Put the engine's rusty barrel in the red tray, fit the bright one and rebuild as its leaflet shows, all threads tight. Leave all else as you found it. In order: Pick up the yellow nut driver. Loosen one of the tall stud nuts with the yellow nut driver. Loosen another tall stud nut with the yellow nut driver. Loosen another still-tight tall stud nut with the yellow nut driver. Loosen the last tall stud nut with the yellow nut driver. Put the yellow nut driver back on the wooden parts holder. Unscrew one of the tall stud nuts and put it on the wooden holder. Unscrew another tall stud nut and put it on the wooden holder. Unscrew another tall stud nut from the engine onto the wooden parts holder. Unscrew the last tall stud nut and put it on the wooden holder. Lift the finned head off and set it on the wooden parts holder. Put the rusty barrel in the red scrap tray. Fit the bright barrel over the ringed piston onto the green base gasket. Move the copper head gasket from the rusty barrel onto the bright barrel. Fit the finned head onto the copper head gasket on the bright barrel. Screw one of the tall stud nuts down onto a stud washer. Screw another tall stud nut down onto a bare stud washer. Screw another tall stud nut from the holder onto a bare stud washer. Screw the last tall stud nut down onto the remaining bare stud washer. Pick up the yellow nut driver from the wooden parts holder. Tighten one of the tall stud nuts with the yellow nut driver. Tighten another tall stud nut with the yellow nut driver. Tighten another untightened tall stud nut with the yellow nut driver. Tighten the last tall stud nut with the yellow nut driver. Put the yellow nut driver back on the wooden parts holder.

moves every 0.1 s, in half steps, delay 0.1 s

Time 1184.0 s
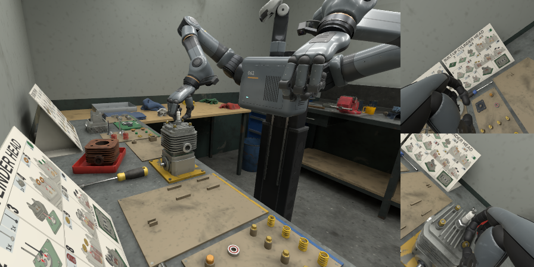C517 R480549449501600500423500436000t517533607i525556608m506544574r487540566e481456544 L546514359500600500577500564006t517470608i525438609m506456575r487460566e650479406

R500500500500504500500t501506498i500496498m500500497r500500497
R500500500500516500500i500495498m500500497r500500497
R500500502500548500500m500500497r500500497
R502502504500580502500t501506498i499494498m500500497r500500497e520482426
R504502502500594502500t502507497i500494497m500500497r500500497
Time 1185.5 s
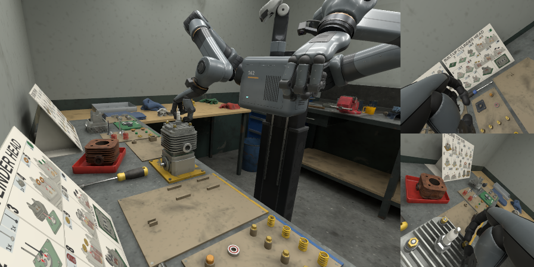C517 R482550450499600499427500568000t516535607i525555608m506545563r487542557e491457511 L547514359500600500577500564006t517470608i525438609m506456575r487460566e650479406

hold
hold
hold
R498502498500496500500t502506497i499494496r500501500
R496502498500486500500t501502499i500498499
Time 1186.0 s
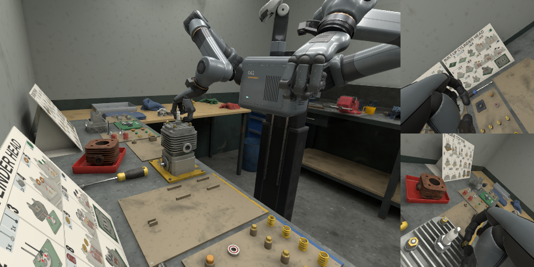C517 R482550450500600499427500568000t516535607i525556608m506545563r487542557e491457511 L547514359500600500577500564006t517470608i525438609m506456575r487460566e650479406

R494502499500456498500t500499500i500501500r500499500
R494502500502424498500t500499500r500499500
R494500500502408500500t500498500i500502500e481482562
R494500500500406500500t500498500i500502500
R496500500500406498500t501496500i501504500
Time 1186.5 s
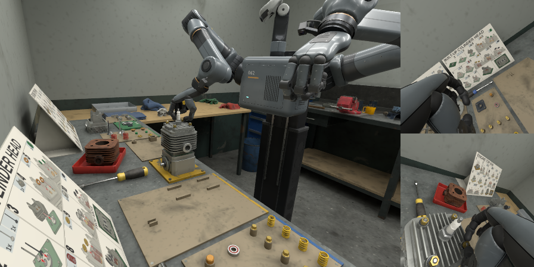C517 R481550450500600500401500516002t515533607i525557608m506545563r487542557e486454524 L547514359500600500577500564006t517470608i525438609m506456575r487460566e650478406

R498500498500406498500e475504586
R498498498500406498500t501499500i500503500m500499504r500499504
R498498498498412498500m500498507r500499505
R498498498498446498500m500498508r500498506
Ri500501500m500500506r500500506e498502518
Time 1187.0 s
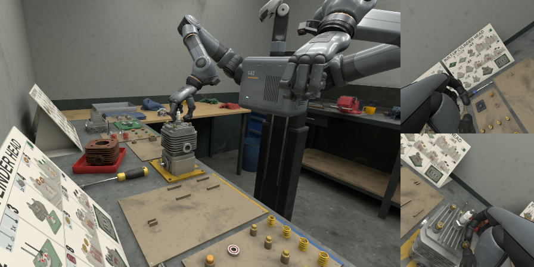C517 R480549449500600500419500442006t516530607i525562609m506544567r487541560e481457542 L547514359500600500577500564006t517470608i525438609m506456575r487460566e650479406

R500500498500498498500m500501505
R500500498500500500500t501500501
R500500500r500500502
hold
Rt500503500i500498500
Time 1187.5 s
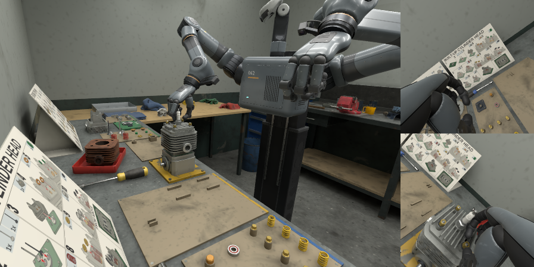C517 R480549449500600500424500435006t517530608i525563609m506544574r487540566e480457544 L547515359500600500577500564006t517470608i525438609m506456575r487460566e650479406

Rt500505500i500495500
R500502500
Rt500501500i500495500
R500500502t500498500i499495500
Rt500500499i500499499
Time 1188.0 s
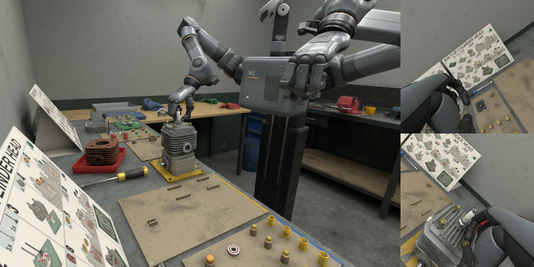C517 R480549449500600500424500435001t517534608i525557609m506544574r487540567e480457544 L547514359500600500577500564006t517470608i525438609m506456575r487460566e650479406

Rt501504497i500496497m500500498r500500498
R500500500500502500500t501508496i499494495m500500497r500500497
Rt501505498i500495497m500500497
R502500500500504500500t501503500i500497499m500500497r500500497
R502500502500512500500m500500497r500500497
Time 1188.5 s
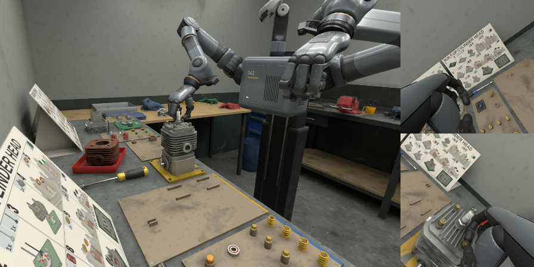C517 R480549449500600500423500436000t517534606i525556608m506544571r487540564e480457544 L547514359500600500577500564006t517470608i525438609m506456575r487460566e650479406

R502500502500548500500m500500497r500500497e512486457
R502502504500588500500t501503499i500496499m500500497r500500497
R504502502500608502500t501504498i500495498m500500497r500500497e530484399
R506502500500612504500t501505498m500500497
R506502500500612504500t502506497i500494497m500500497r500501498e532504403
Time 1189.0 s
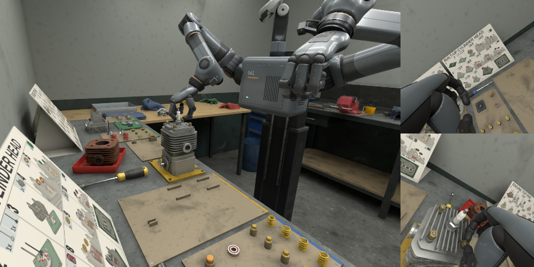C517 R480550450501600499400501497000t517535607i525555608m506544567r487540559e486454525 L547514359500600500577500564006t517470608i525438609m506456575r487460566e650479406

R506502500500604502500t502507497r500501498
R504502498502564500500t503508497i500493496m500501498
Rt503509496i500492495r500501499
R500502500500504500500
Rr500501499
